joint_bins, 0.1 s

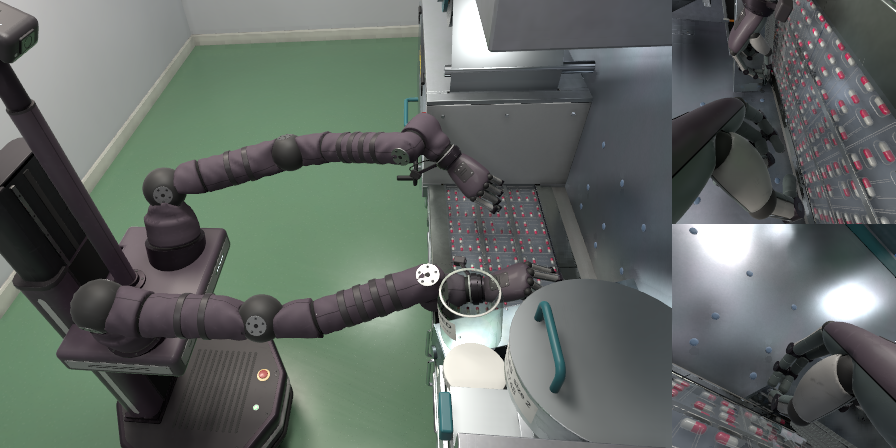R joints 6 97 123 29 -36 -16 -107, 1020 -96 993, 89 1 -46, 46 -5 89, 1, tips 15 34 139, 24 49 140, 6 50 140, -9 36 57, -22 35 52. L joints 19 77 90 51 -99 50 -59, 927 168 1011, 70 24 -67, -32 95 0, 15, tips 15 -20 121, 16 -65 123, 7 -35 80, -9 -32 71, -22 -32 63. Torso joints 447. Camera 707 -741 1822, -14 70 -70, 99 11 -9

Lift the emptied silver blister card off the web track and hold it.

129 128 127 130 130 127 127 0 128 128 128 128 128 128 128 128 128 128 128 128 128 128 128 128 128 128 128 128 128 128 34 128 128 128 128 128 128 128 128 128 128 128 128 128 128 128 128
